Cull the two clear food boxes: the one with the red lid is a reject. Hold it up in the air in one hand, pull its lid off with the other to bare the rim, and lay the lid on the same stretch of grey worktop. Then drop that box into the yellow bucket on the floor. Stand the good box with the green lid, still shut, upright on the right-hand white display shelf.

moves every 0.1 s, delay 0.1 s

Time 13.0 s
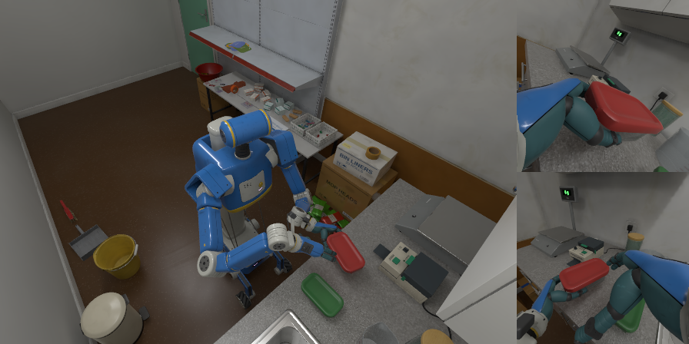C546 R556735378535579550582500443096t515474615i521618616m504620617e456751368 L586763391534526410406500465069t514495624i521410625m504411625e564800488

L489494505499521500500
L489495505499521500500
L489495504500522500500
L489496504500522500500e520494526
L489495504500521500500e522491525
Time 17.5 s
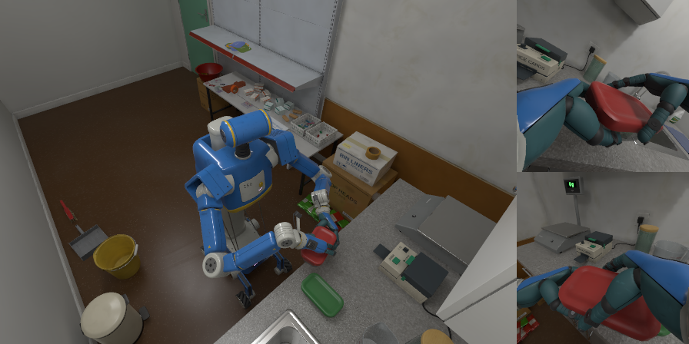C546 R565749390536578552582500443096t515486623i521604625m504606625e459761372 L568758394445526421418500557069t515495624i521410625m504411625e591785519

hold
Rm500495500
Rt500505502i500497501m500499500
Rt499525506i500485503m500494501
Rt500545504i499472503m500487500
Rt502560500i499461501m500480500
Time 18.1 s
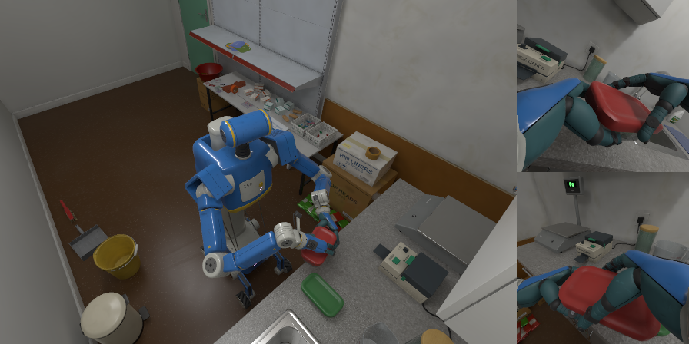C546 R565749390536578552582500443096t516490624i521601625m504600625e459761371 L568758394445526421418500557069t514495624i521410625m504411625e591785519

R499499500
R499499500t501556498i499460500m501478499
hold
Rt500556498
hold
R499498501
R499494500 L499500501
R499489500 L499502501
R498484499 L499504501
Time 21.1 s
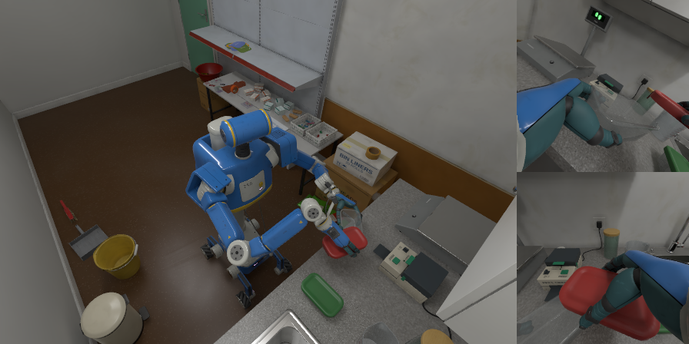C546 R591739385560577523531504405094t514490624i521599626m504600625e484745376 L605758422494531405400499506070t515496624i522410626m504411625e586786540

R525537498501519500500t502531504m500488500 L540493531502481499500
R515550499500512500500 L539493531502481499500e500496507
R506557499500506500500 L536493529502483500500t502468496i499521499m500511499e501494507
R500559500 L524494519501488499500e502495504
R498557500t502531504 Le501499500
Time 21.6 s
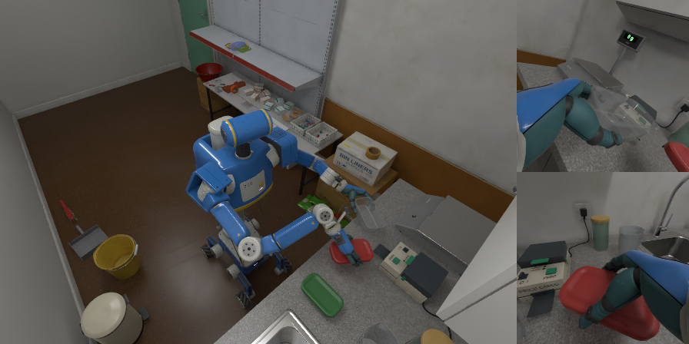C546 R601760384563577510509505401094t515490624i521599626m504600625e493751384 L625755437522534408403499477070t515496624i521410625m504411625e586785545

R498551500 L500498501
R498545500 L498498500500500500500
R498536501
R498527501
R498515501
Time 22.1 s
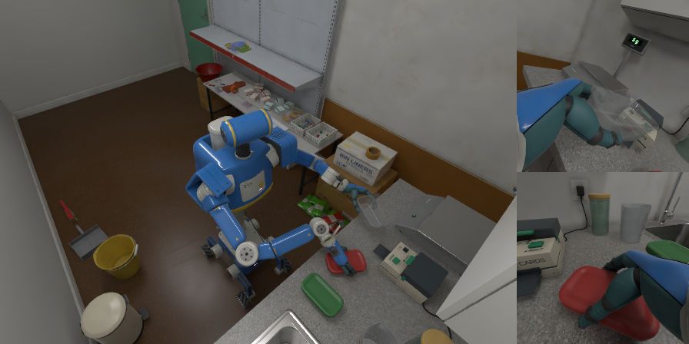C546 R601783384563577510509505401094t516490624i521599626m504600625e488764386 L627755438525534409403500474070t515496624i521410625m503411625e586784545

hold
hold
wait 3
R498498499 L498497499
hold
hold
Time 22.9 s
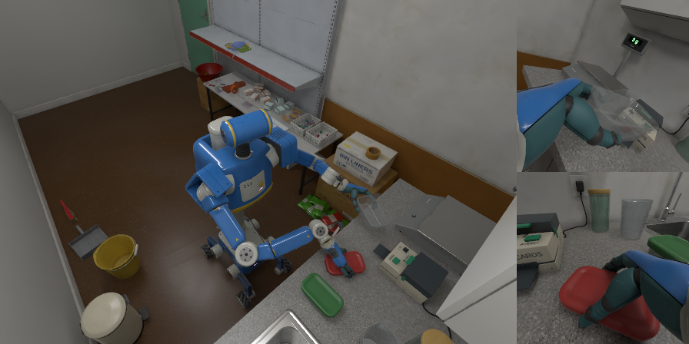C546 R600785384563577510509505401094t516490624i521599626m504600625e488766386 L627755438524534409403500474070t515496624i521410625m503411625e586784545

hold
Rt500522504i499485502m500491501
Rt500507502i500495501m500497500
Rt500499500i500501500m500501500 Lt501469496i500521499
Rt500497499i500503500m500503500
Rt500496498i500504499m500505500
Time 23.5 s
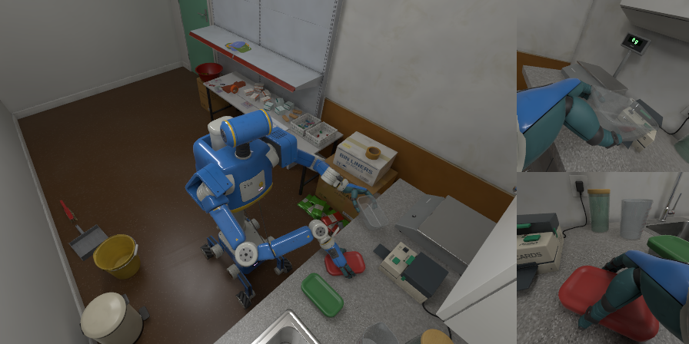C546 R600786384563577510509505401096t516488623i521601625m504601625e488766386 L627755438524534409403500474070t515496624i521410625m503411625e586784545

Rt500488493i500514493m500516494
Rt499489494i500512493m500513494 L498498500
Rt499494496
Rt501500500i500504497
Rt501502501
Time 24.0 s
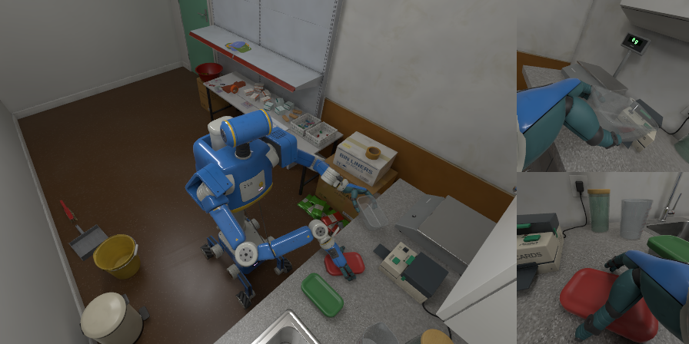C546 R600785384563577510509505401096t515476617i521613620m504615620e488766386 L627755438524534409403500474070t514496624i521410625m503411625e586784545

R499495500
R498480500e504488496
R496463501500501499500e505481494
R486455502498506497500t499500499
R474460503497511495500
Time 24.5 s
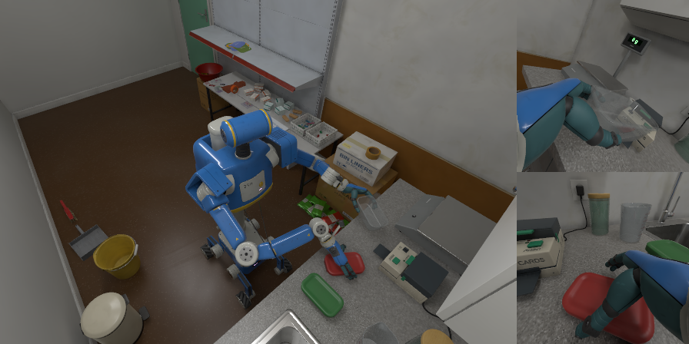C546 R600779384563577509509505401096t516479618i521615619m504616620e488763385 L627755438524534409403500474070t514496624i521410625m503411625e586784545

R464471503496515492500
R459481503496517491500
R458489504495518491500 L498498500
R457490504495519491500t501500500e489510498
R458491504495519490500e491508499
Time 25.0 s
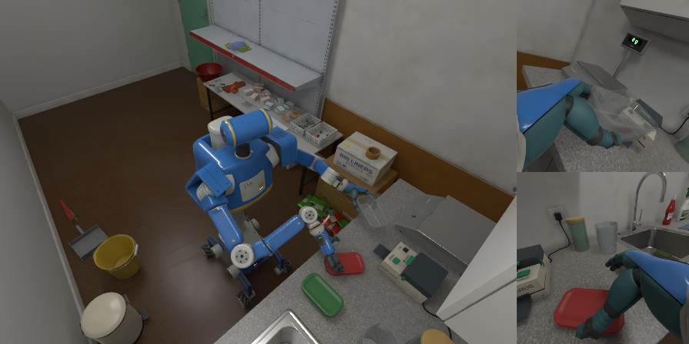C546 R585766385572569490486499401096t515479617i521615619m504616620e484764383 L627755438524534409403500474070t514496624i521410625m503411625e586784545

R459493503495519490500
R468497502496515493500t499500500
R480499504497509494500e499523513
R489499506498505495500e503563549
R484501499498507496500e503580572
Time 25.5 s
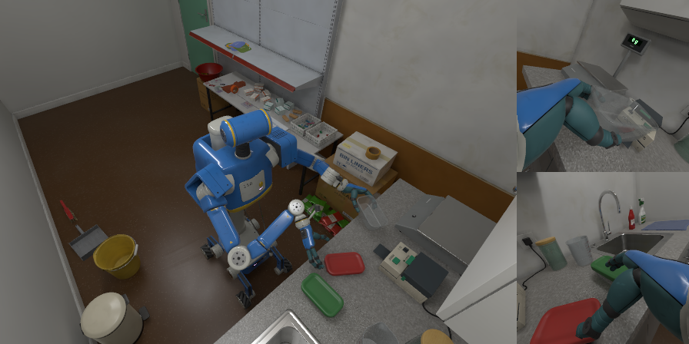C546 R570763385575557466462496408096t515479618i521615619m504616620e480769383 L627755438524534409403500474070t514496624i521410625m503411625e586784545

R479503495498510498500t500499500e499561562
R473505493497513496500e491531531
R468509495496515493500
R462514493495517491500
R460517493495518491500
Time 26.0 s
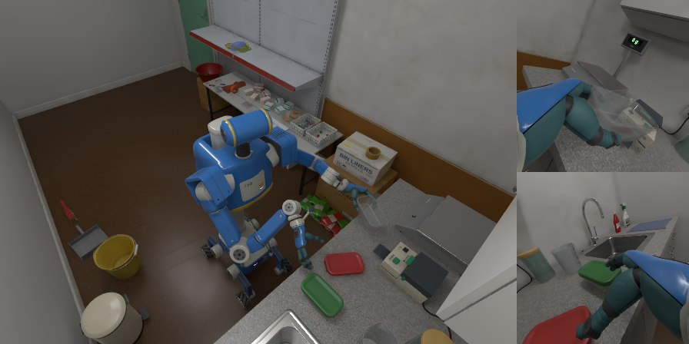C546 R560765384573550453447496415096t515479618i521615619m504616620e478794405 L627755438524534409403500474070t514496624i521410625m503411625e586784545

R461517493495519490500e476519513
R461517493495519490500e477520519 Lt503468496
R470513495496515493500e483516517
R483506497
hold
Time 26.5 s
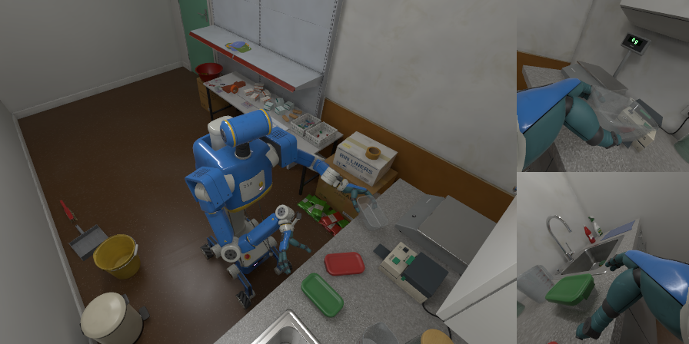C546 R542773380562535430425500434096t515479618i521615619m504616620e466802411 L627755438524534409403500474070t514496624i521410625m503411625e586784545

hold
R499499500
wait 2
R499499500
R499500500
hold
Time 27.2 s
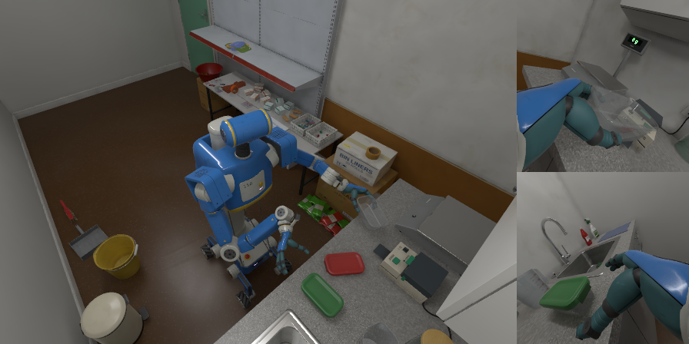C546 R541773379560535428424500435096t515479618i521615619m504616620e466803411 L627755438524534409403500474070t514496624i521410625m503411625e586784545

hold
hold
R504508489500501499500t500505503i500495503m500495503e498506510
R509518477e496507513
R512525469t500504502m500495503e496505508
R513523469m500500501
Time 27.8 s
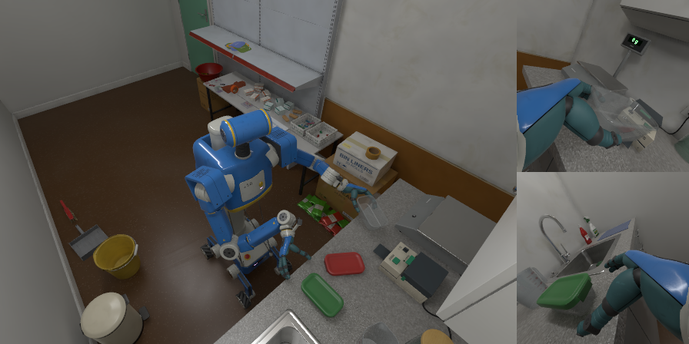C546 R544778374560534428423500436096t515482620i521611622m504612622e465804414 L627755438524534409403500474070t514496624i521410625m503411625e586784545

R513519471500501500500t500506502i500495502m500499500
R515514473t500501501i500499500m500499501
R516508477t500505502i500495502m500497501e509490487
R516504478t501498500i500502499m500499501e510489484
R515501479e510489486
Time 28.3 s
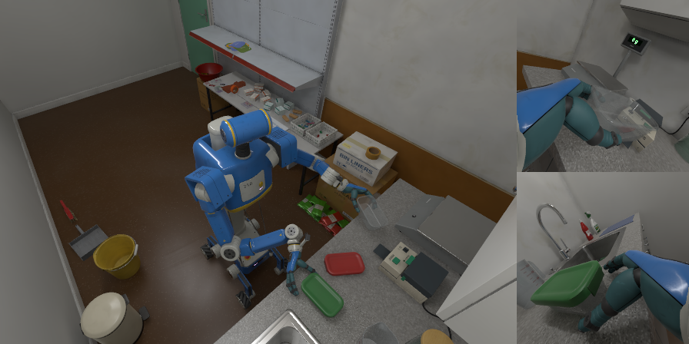C546 R552786361559534427422500437096t515487622i521607623m504609624e467803412 L627755438524534409403500474070t514496624i521410625m503411625e586784545

R513501481
R509499488
R503499495
hold
hold
